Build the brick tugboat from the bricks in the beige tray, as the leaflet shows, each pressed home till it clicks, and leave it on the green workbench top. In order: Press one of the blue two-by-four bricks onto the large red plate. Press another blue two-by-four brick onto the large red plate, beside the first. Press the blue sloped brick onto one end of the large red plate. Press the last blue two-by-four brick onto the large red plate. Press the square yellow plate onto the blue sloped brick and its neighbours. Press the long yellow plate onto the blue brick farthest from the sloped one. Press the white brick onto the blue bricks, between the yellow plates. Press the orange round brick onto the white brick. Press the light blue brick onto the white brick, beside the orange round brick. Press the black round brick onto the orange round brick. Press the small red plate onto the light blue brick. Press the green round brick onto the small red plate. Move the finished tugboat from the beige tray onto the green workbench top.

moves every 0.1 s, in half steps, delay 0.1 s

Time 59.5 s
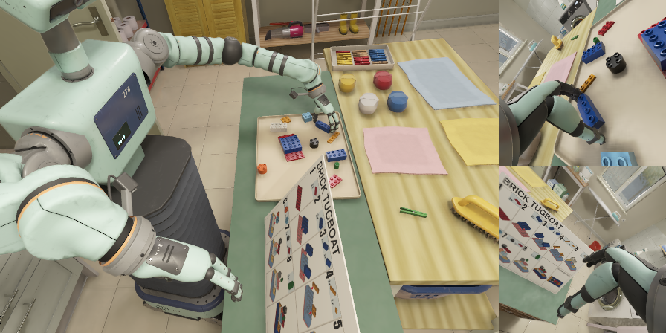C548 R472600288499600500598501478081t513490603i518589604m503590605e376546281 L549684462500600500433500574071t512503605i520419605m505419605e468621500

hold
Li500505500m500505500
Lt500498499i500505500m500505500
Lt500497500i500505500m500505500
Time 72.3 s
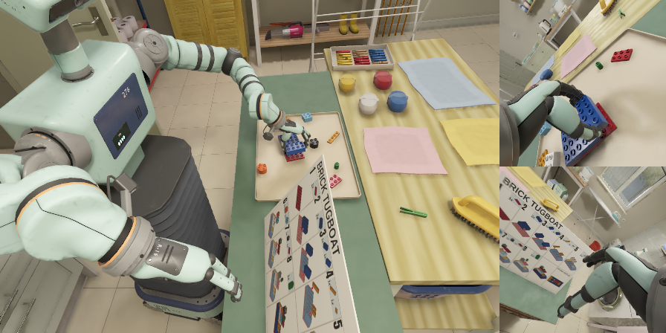C548 R471600288499600500598501478081t513490603i518589604m503590605e376547281 L518676427500600498401500485058t513495605i520423606m505424605e468628494

L497522501
L496516502
L498508503
L498504503
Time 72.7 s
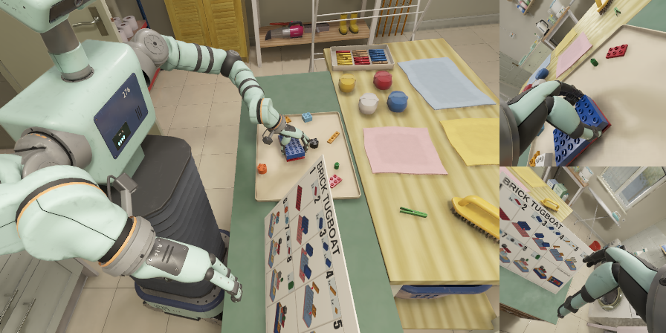C548 R471600288499600500598501478081t513490603i518589604m503590605e376547281 L518680427500600498401500485058t513495605i520423606m505424605e467630494

L501502503
L501500503
L501500503
hold
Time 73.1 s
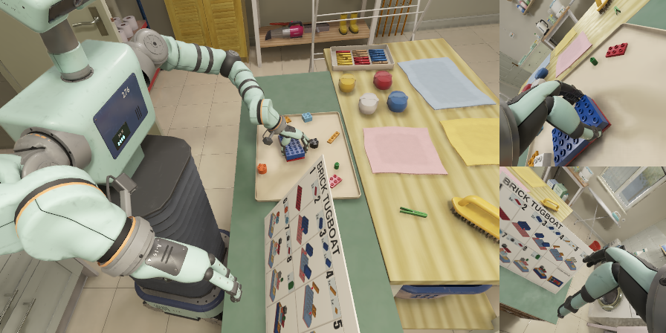C548 R471600288500600500598501478081t513490603i518589604m503590605e376547281 L518680427500600498401500485058t513495605i520424606m505424605e467630494

hold
L499498502t500490500i500504500m500504500
L497496501t500499500i500499500m500500501
L497494501t500501500m500499500
L499490502t500502500i500499500m500499500
L499474502t500502500i500498500m500498499
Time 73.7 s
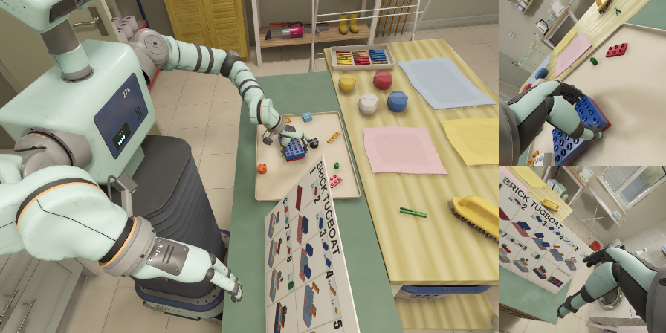C548 R472600288499600500598501478081t513490603i518589604m503590605e376547281 L518680427500600498401500485062t513497604i520422606m505422605e467630494

L502462501t500502500i500497500m500497500
L520472502t500506500i500495500m500496500
L538492506503500499500i500497500
L546500509504500500500i500500499
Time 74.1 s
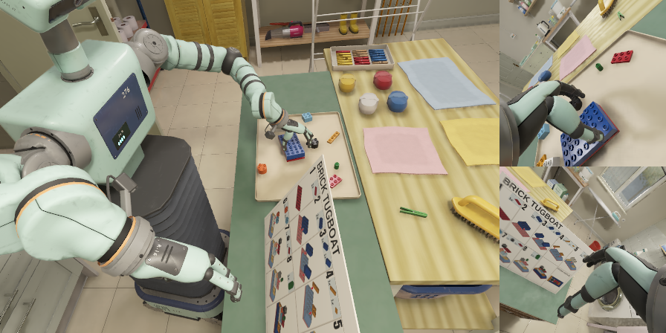C548 R471600288500600500598501478081t513490603i518589604m503590605e376547281 L523675428500600499401500485072t513502605i520417606m505419605e469628494

L544502508i500501500
L526508504e511496490
L506514501501500498500e503500495
L498518503
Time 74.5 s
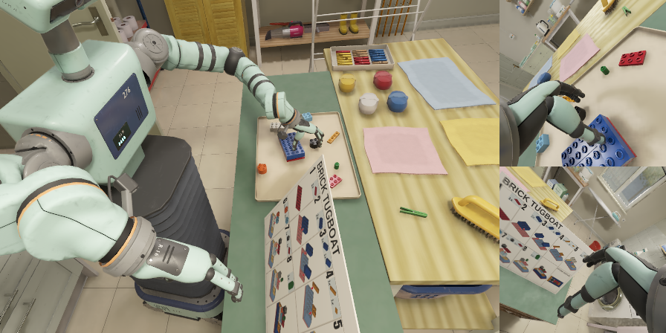C548 R472600288499600500598501478081t513490603i518589604m503590605e376547281 L529677428500600500401500485073t513503605i520418606m505418605e471627491

L496520502
L496526502t499499500
L496532502
L496530502t499498500
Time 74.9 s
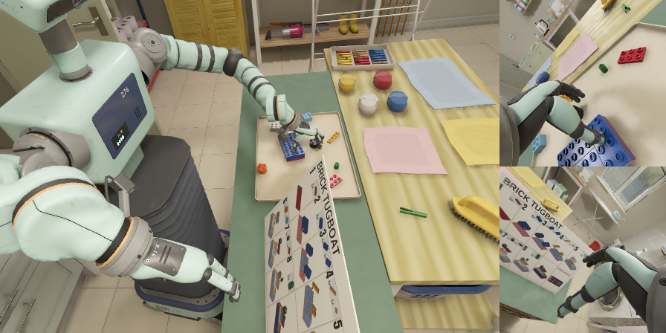C548 R471600288500600500598500478081t513490603i518589604m503590605e376546281 L529679428499600500401499485074t513505604i520418606m505418605e471627491

L493524503
L493500503t500496501
L492474505
L495470504
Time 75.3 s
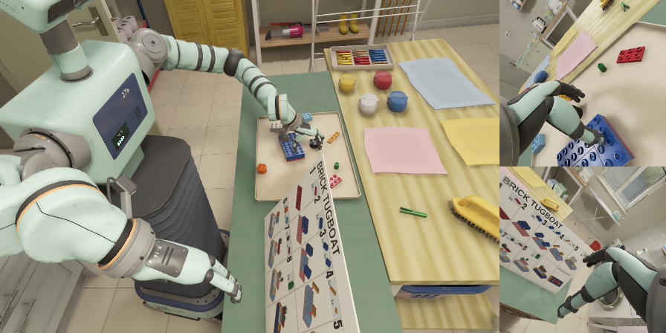C548 R472601288499600500598501478081t513490603i518589604m503590605e376547281 L529677429498600500401498485072t512502604i520418606m505418605e471627491

L496482502t501500500
Lt500501500
hold
L498496499t500501500
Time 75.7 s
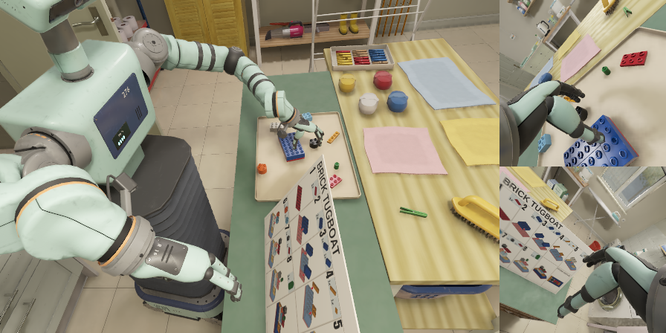C548 R471600288500600500598501478081t513490603i518589604m503590605e376547281 L529675429500600500401500485072t513503605i520418606m505418605e471626492

L500494500
L499492502
L497492501
L497494501
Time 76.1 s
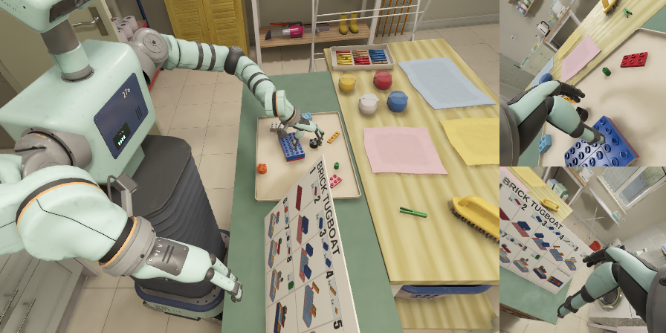C548 R471600288499600500598501478081t513490603i518589604m503590605e376547281 L529674429500600500401500485072t513503605i520418606m505418605e471626492

hold
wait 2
Lt500501500i499499500m500505500
Lt500503500i497497500m499523494
Lt500505499i495495499m499540476
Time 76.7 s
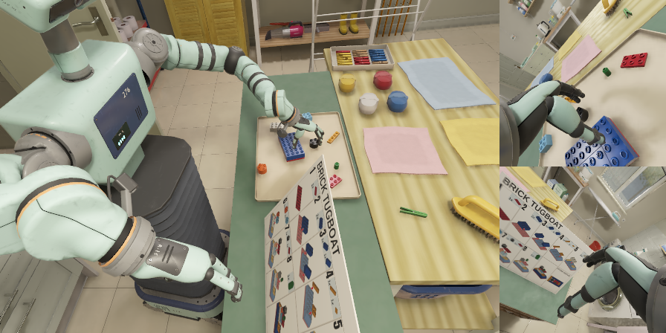C548 R471600288499600500598501478081t513490603i518589604m503590605e376547281 L529674429500600500401500485071t512505605i519416606m505426604e471626492

Lt500506499i494495498m500537462
Lm500521468
Li498498499m500505482
Li499497499m501501493
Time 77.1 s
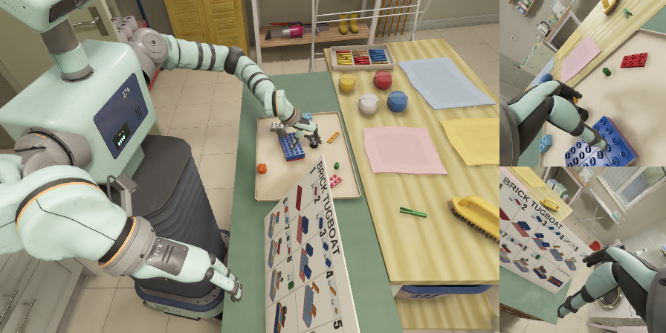C548 R471600288499600500598501478081t513490603i518589604m503590605e376547281 L529674429500600500401500485059t512510603i513414605m505463567e471626492

Lm501501496
hold
L497496505t500492501i499505501
L493490519500496500500t501489498i500510498
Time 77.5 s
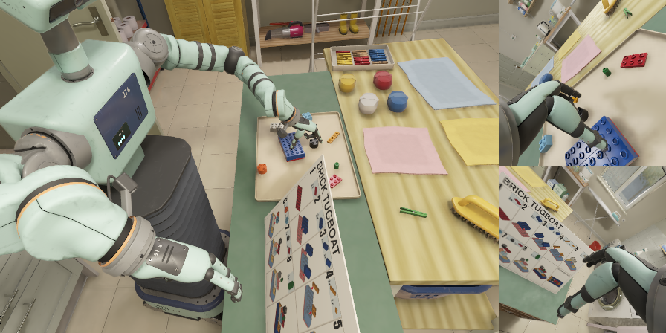C548 R471600288499600500598501478081t513490603i518589604m503590605e376547281 L529674429500600500401500485058t513509604i513413604m506464563e471626492

L489486538500494500500t500486492i500511495
L483494560500490500500t500488487i500512487
L476502579500488500500t500491491i500508492
L473504593500486500500t500493500i501509498m500500498e460472564
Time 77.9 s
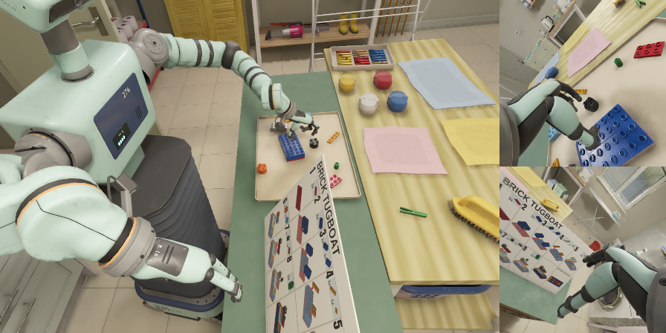C548 R471600288499600500598501478081t513490603i518589604m503590605e376547281 L525673441500600500402500478033t513492594i513429595m506464563e465623501

L471506599500484500500t500500498i500500497m500499500e455464564
L473506600500484500500t500498499i500502499
L472506598500484500500t500490498i501510497m500500498
L474506591500484500500t500502499i500500498m499500500
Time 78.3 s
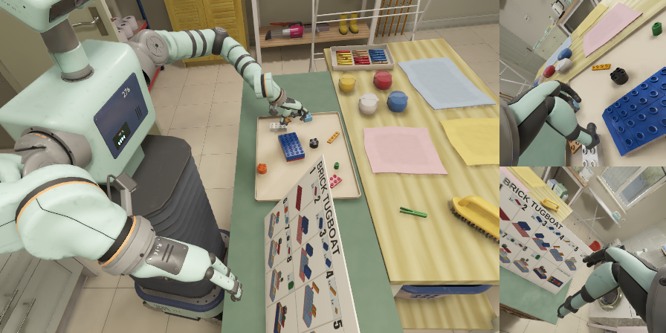C548 R471600288499600500598501478081t513490603i518589604m503590605e376547281 L519675463500600500406500467026t513487593i513434594m506463562e454615515

L478506580500486500500t500499498i500500499
L483516560502490501500t499505498i499494499m500500501
L489520538500492500500t500502498
L494514518t500502499
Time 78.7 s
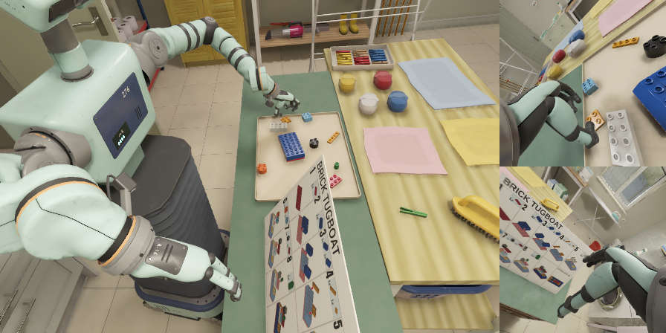C548 R471600289499600500598501478081t513490603i518589604m503590605e376547281 L516679477500600500409500459028t513489591i513432592m505463562e447610521

L498506503
hold
L498498499
hold
hold
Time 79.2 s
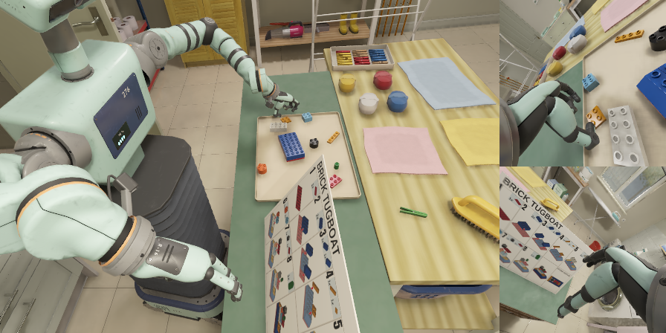C548 R471600288499600500598501478081t513490603i518589604m503590605e376547281 L516680477500600500409500458030t513490591i513431592m505463562e447610521

hold
L496514500502502501500t500497500i500503500
L495528501502504501500t500496500i501504499
L496522502t500499500i500502500
L497512501t500497499i500504499
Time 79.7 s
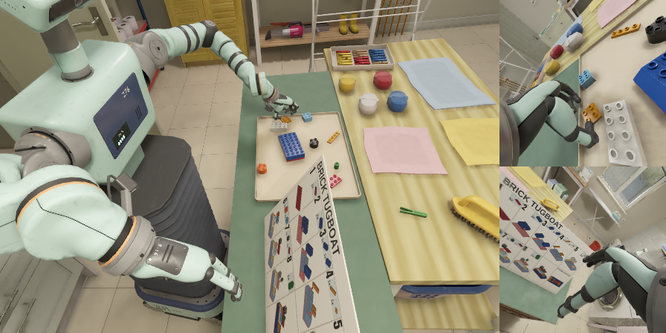C548 R471600288499600500598501478081t513490603i518589604m503590605e376547281 L515684477500600500408500460025t513487591i513434591m505463562e447613520

L497510501t501500500i500501500
L497512501t501500500i500499500
L498506499t500501500i500499500
hold
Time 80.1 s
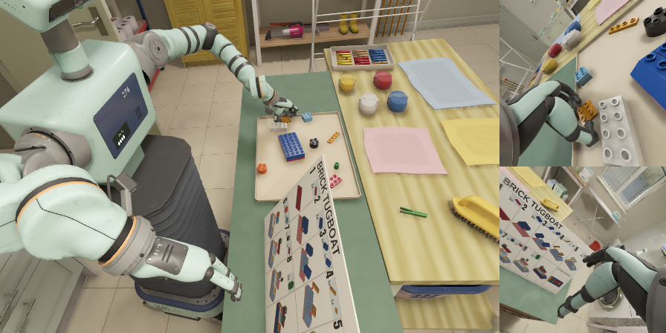C548 R471600288500600500598501478081t513490603i518589604m503590605e376546281 L515687477500600501408500460025t514486590i513435591m505463562e447615520

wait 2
Lt500496500i500504500
hold
L497498501i500504500
L497498501i501504500
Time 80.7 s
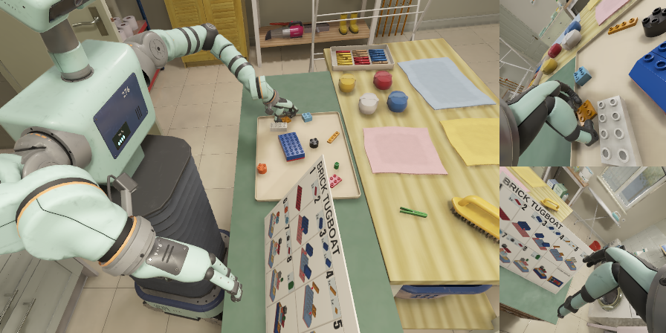C548 R471600288499600500598501478081t513490603i518589604m503590605e376547281 L515687477500600501408500460020t513483590i514438591m505463562e447615520

Lt501498500i501504500
Li501504500
Lt501497500i500504501
Lt500499500i500501500
Lt500497499i500503499m500500499
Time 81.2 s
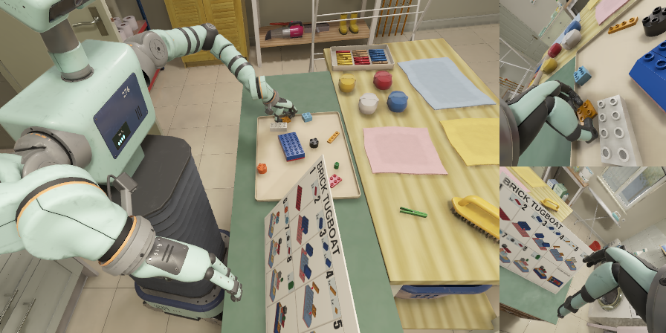C548 R471600288499600500598501478081t513490603i518589604m503590605e376546281 L515687477500600500408500460016t514482591i514442592m505463562e447615520

Lm500500497
L498494499t500495498i500505498
L499484502t500495498i501506498m500500497
L499472497498502499500t500494498i501507497m500500497
L499462490498504499500i501508497
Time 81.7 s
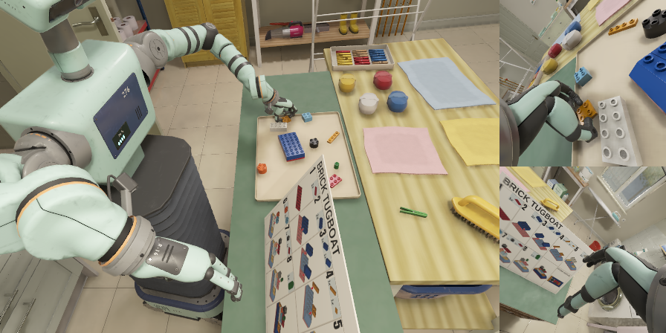C548 R471600288499600500598501478081t513490603i518589604m503590605e376547281 L515685477500600500408500460016t514481591i514442592m505463558e447613520

L497464473500508500500
L498474448500512500500t500493498m500500497e522502487
L500482430500516500500
L499486420499516502500
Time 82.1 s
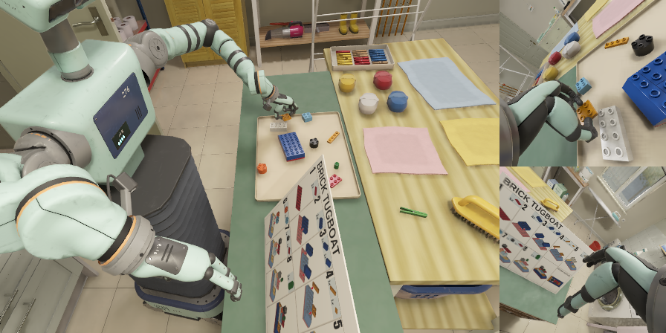C548 R471600289499600500598501478081t513490603i518589604m503590605e376546281 L515679469500600500406500467016t514481591i514442592m505463555e451613518

L498488422499516502500m500499498
L498488429500516500500
L498490441500514500500
L497492454498510499500
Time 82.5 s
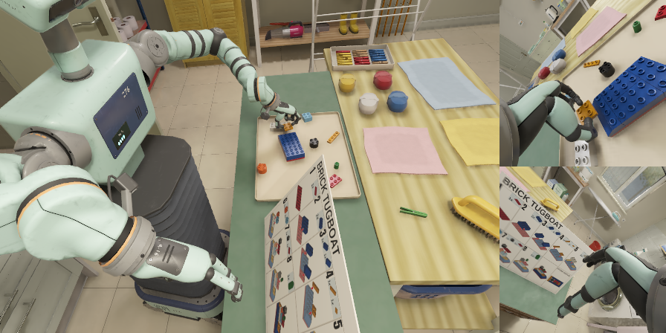C548 R472600288499600500598501478081t513490603i518589604m503590605e376546281 L515677452499600500402499479016t514481591i514442592m505462553e457619511

L497496470498506499500
L498500487500504500500
L498502499
L499502502
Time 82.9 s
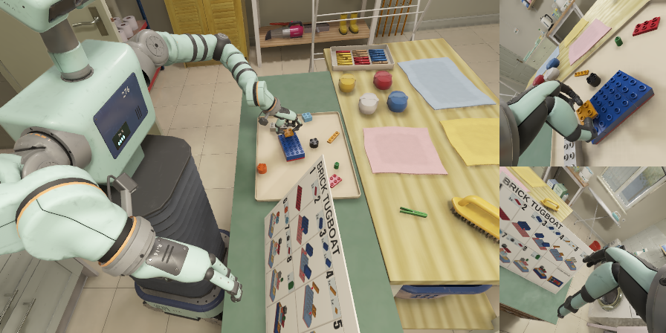C548 R471600288499600500598501478081t513490603i518589604m503590605e376546281 L515677447500600500401500483017t514481591i514442592m505462553e458621509

hold
hold
hold
hold
L497504501491500499500
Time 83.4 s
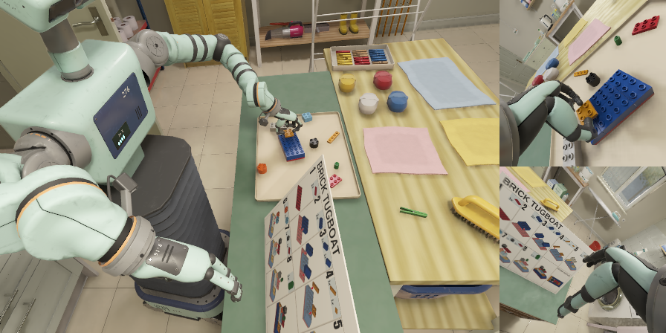C548 R471600288499600500598501478081t513490603i518589604m503590605e376546281 L515677447500600500401500483017t514481591i514442592m505462553e458621509

L497512501482500499500
L498510503487500499500
L498504503
L499502502
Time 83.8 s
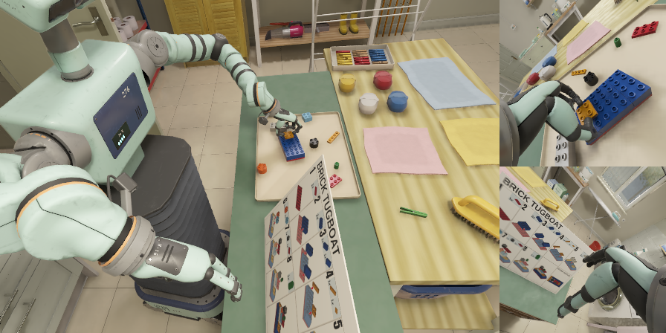C548 R471600288500600500598501478081t513490603i518589604m503590605e376546281 L515679447500600491401499483016t514481591i514442592m505462553e455622511

hold
L499500502
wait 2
L499498502t500496499i501504499
L497496501t501500500i500501500
L497494501t500501500i500499500
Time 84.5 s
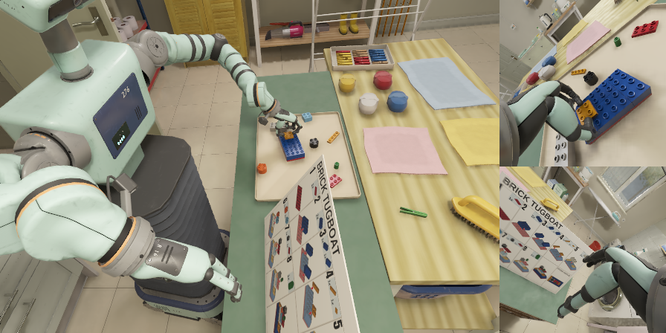C548 R471600288499600500598501478081t513490603i518589604m503590605e376546281 L515680447500600491401499483017t514481591i514442592m505462553e455622511

L499490502t500502500i500498500
L500482500t499503500i499497500
L502478501t499505500i499494500m500501502
L519486504509500501500i499494500m500501505
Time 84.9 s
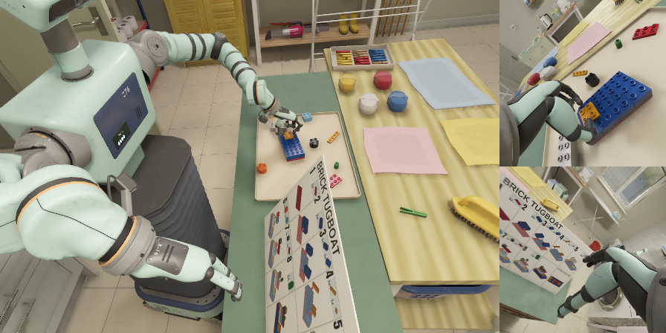C548 R471600288499600500598501478081t513490603i518589604m503590605e376546281 L515677447500600491401499483021t514485591i514439592m505462553e456620512

L536498505518500501500m500502506
L528508503513500498500t500501499m500501506
L511514502m500500504
L499518502500500500500m500499503
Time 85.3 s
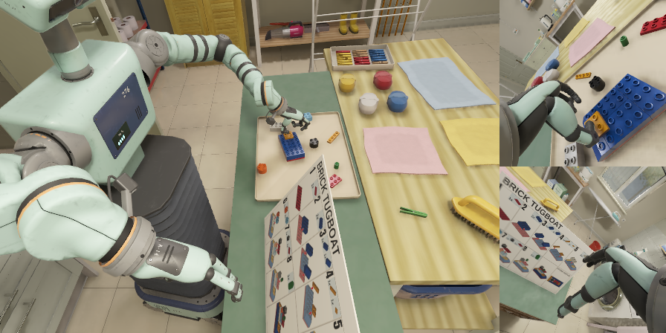C548 R472600288499600500598501478081t513490603i518589604m503590605e376546281 L521679448500600500401500483025t513487591i513434592m505464560e459622508

L496518502
L496520502
L496526502
L496526502
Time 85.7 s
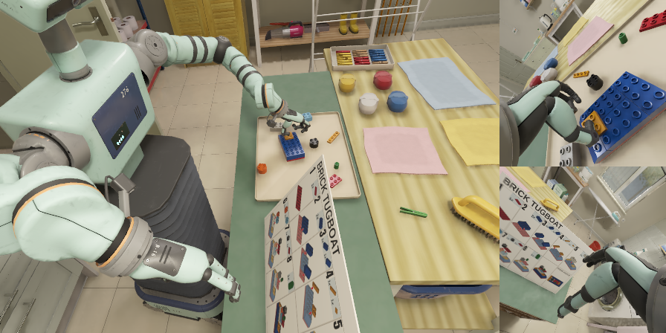C548 R471600288500600501598500478081t513490603i518589604m503590605e376546281 L521680448499600499401499483025t513486590i513434592m505463562e459623507

L497522505t500502501
L497500505e500494504
L497476505
L498472503t499503501
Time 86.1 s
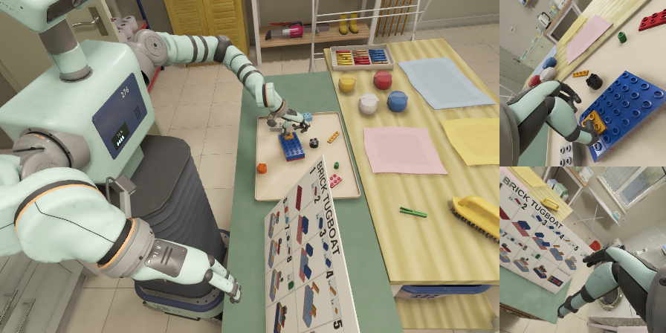C548 R472601288499600500598501478081t513490603i518589604m503590605e376547281 L521679448498600500401498483026t513487591i513434592m505463562e460621508

Lt500501500
hold
Lt500499500
L501496498500502500500t500497500i500503500
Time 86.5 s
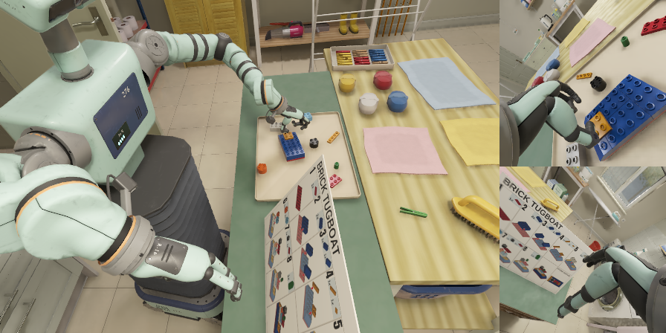C548 R471600288500600500598500478081t513490603i518589604m503590605e376546281 L521677448500600500401500483026t513488591i513434592m505463562e460620508

L514492499500510500500t500495500i500505500
L526488499500520500500i501505500
L535492500500528500500
L542500499501534498500i500501500
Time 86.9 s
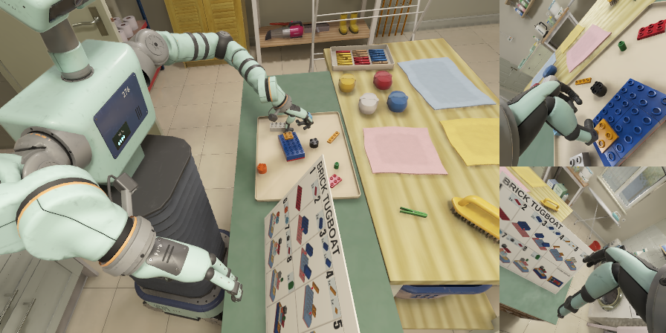C548 R471600288499600500598501478081t513490603i518589604m503590605e376546281 L526676448499600500400499497019t513483591i514439592m505463562e461618508

L548502498501536498500
L549502499498536499500t500502500i500501500
L549502499498536499500t500498499i501504498m500500499
L548504498500536500500t500499500i500500499m500500501
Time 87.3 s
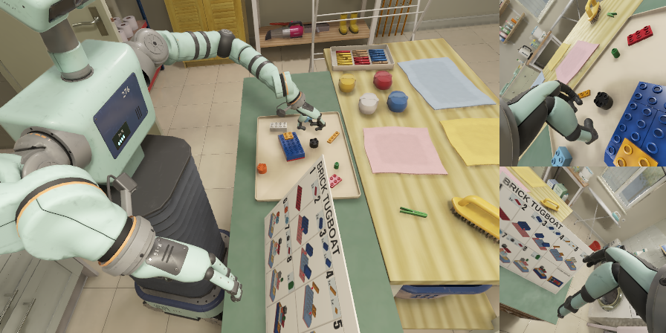C548 R471600288499600500598501478081t513490603i518589604m503590605e376546281 L537677448500600500403500524019t513483591i514441591m505463562e464617506

L546504497500536500500i500499500
L548502498499536497500m500500501
L548502498499536497500
L548502498501536498500
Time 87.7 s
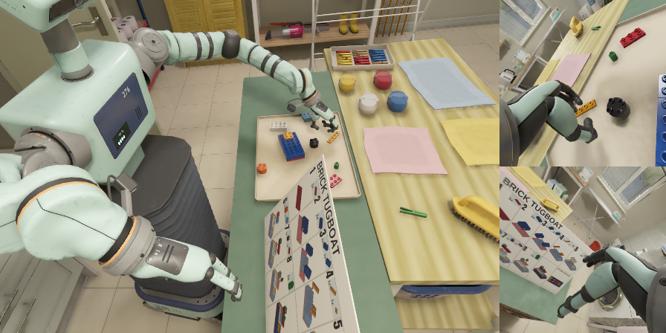C548 R471600288499600500598501478081t513490603i518589604m503590605e376546281 L548678447500600500413500550018t513482591i514440591m505463563e470616500

L542502499501532498500
L533502499501526498500
L517502499501516498500
L503500499
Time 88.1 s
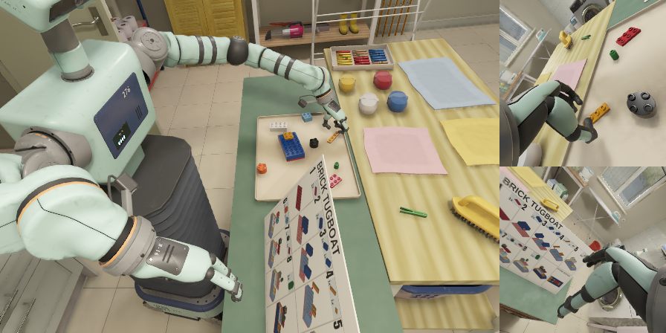C548 R472600288499600500598501478081t513490603i518589604m503590605e376546281 L556680447500600500424500565018t513482591i514440591m505463563e475618492

L497500501
hold
hold
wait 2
L496514502t501499500
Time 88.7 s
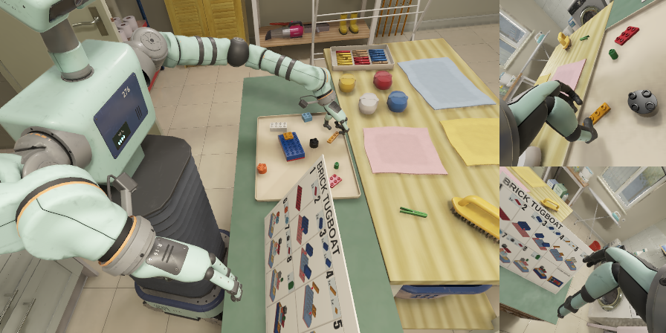C548 R471600288499600500598501478081t513490603i518589604m503590605e376546281 L556680447500600500425500566018t513482591i514440591m505463563e475619491

L496526502t501495499i501504499m500500499
L498522503t501498500i500502501
L498512503t500497499i500503499
L497510501t501492497i501507497m500500498
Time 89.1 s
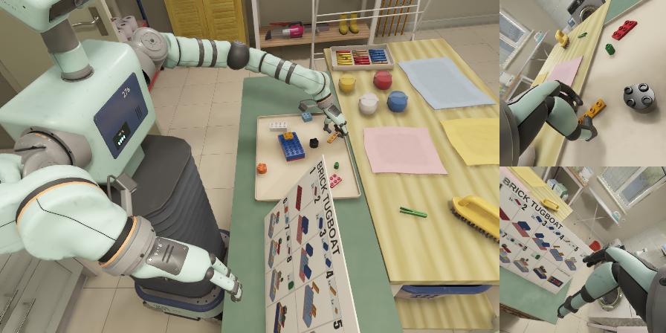C548 R471600288499600500598501478081t513490603i518589604m503590605e376546281 L556685447500600500425500566014t514479590i514442591m505463562e474622490

L497510501t500501500i500501500m500500501
Lt500498500i500503500m500500499
L498498499t499504502i499496502m500500501
Lt500502501
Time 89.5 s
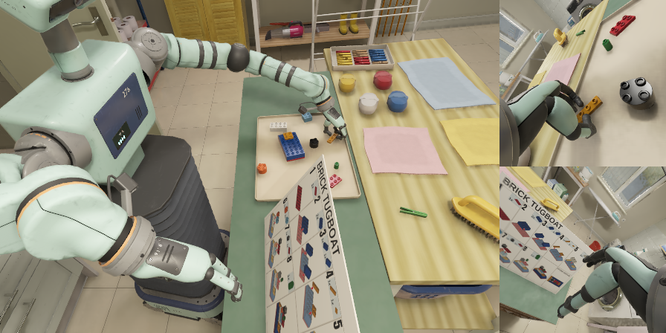C548 R471600288499600500598501478081t513490603i518589604m503590605e376546281 L556687447500600500425500566009t514476590i515446590m505463561e474623489

hold
Lt500498500i500503500
Lt500495500i500505500
hold
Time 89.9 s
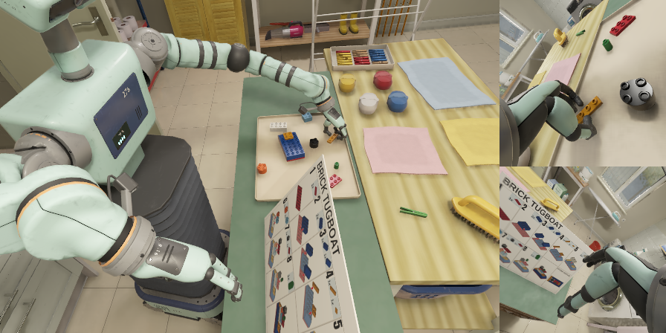C548 R471600288499600500598501478081t513490603i518589604m503590605e376546281 L556687447500600500425500566009t514476591i515445591m505463562e474622489

Li501505500
Li501505500
Lt500499500i500505500
Lt500502500i500501500
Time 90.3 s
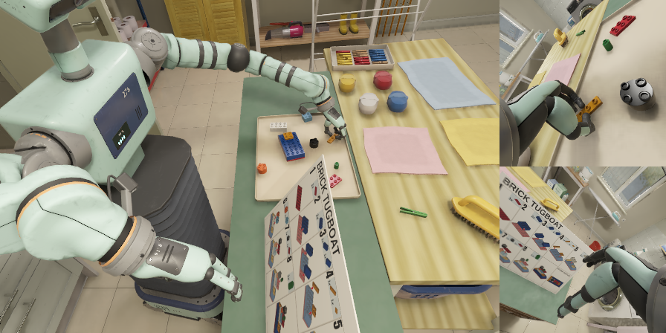C548 R471600288499600500598501478081t513490603i518589604m503590605e376546281 L556687447500600500425500566005t514474591i515450592m505463562e474622489

Lt500499498i500502498
Lt501496497i501504497m500500497
Lt501497498i501503498
L497496501t501496498i501505498
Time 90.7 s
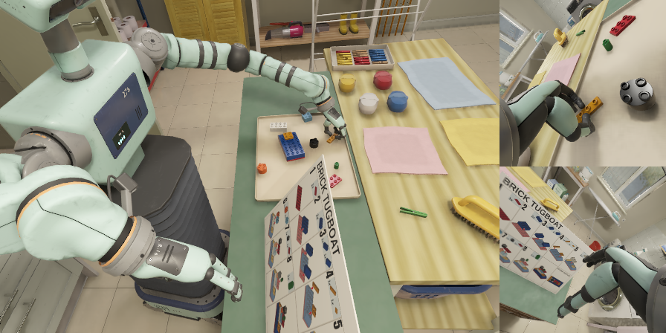C548 R471600288499600500598501478081t513490603i518589604m503590605e376546281 L556687447500600500425500566005t515474590i515450591m505463560e474622489

L497486501t501495499i501506498m500500497
L496472500497502501500t500494498
L487460495499508502500i501507497m500500497
L471458485500518500500
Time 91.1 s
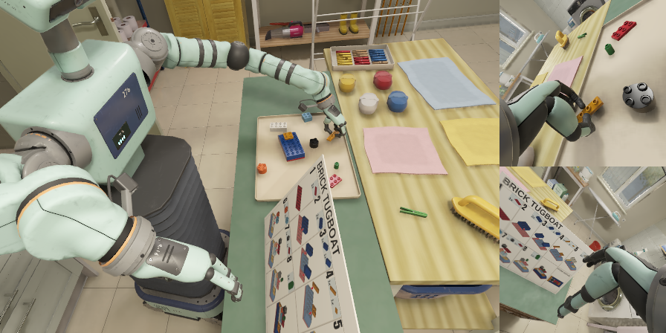C548 R472600288499600500598501478081t513490603i518589604m503590605e376546281 L555682446500600500426500568005t515475591i515451592m505463557e474620491

L451466473500526500500t501493497m500500498e490482529
L434478463500532500500
L427482459500536500500m500500498
L426482456499538502500
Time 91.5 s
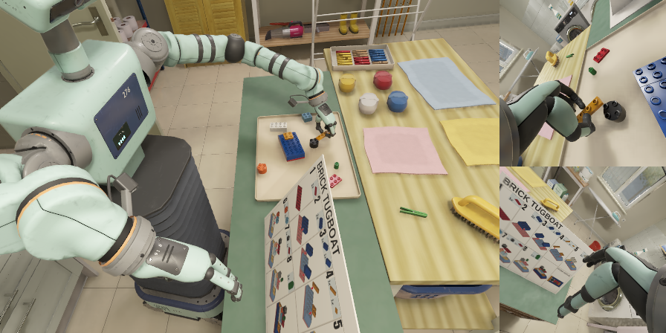C548 R471600288499600500598501478081t513490603i518589604m503590605e376547281 L542677439501600500444500583005t515475591i515451592m505463555e471617498

L426484456499536502500
L427484459499536502500m500499499
L428484460499536502500
L432488462499534502500
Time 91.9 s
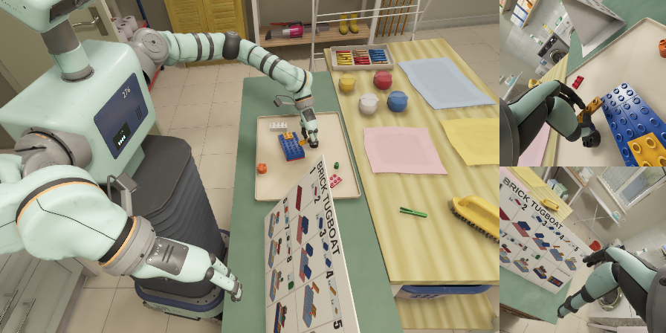C548 R471600288499600500598501478081t513490603i518589604m503590605e376547281 L527674430500600500468500595005t515475591i515451592m505462553e469617501

L448500469499526502500
L467512481499520502500
L485512491
L494506499
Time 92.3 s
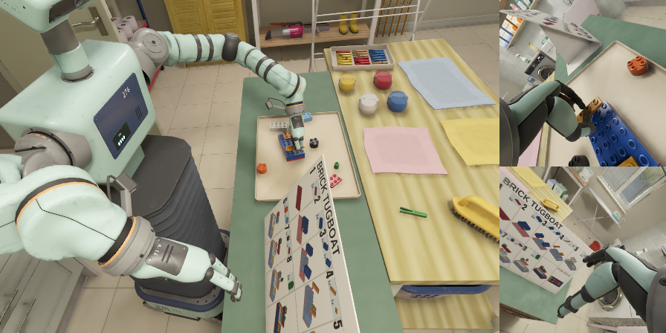C548 R471600288499600500598501478081t513490603i518589604m503590605e376547281 L519676425500600500483500599005t515475591i515451592m505462553e469619500

L497502501
L497500501
hold
L499498502
hold
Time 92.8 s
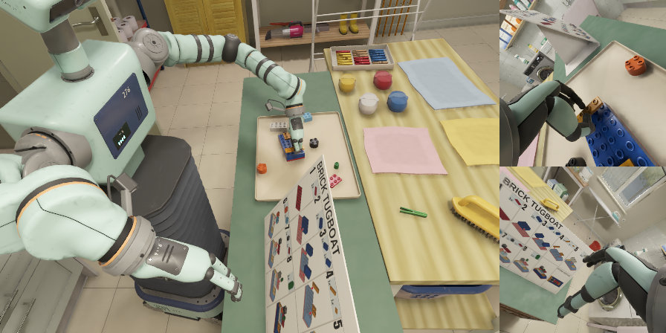C548 R471600288499600500598501478081t513490603i518589604m503590605e376547281 L519676425499600500483500598005t515475591i515451592m505462553e468619500

hold
L499508502501500498500
L500516500502498497500
L500514500
L500506500
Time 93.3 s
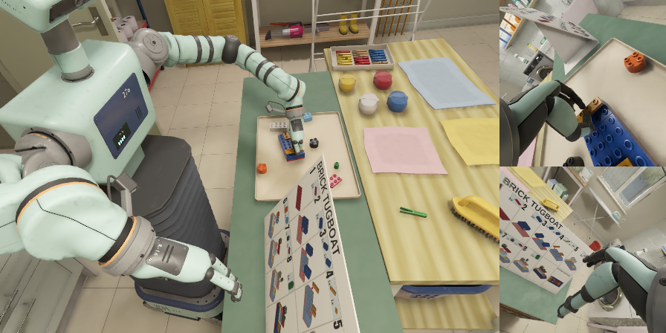C548 R471600288499600500598501478081t513490603i518589604m503590605e376547281 L519679425501600501482500598005t515475591i515451592m505462553e468620500

L501502498
hold
hold
hold
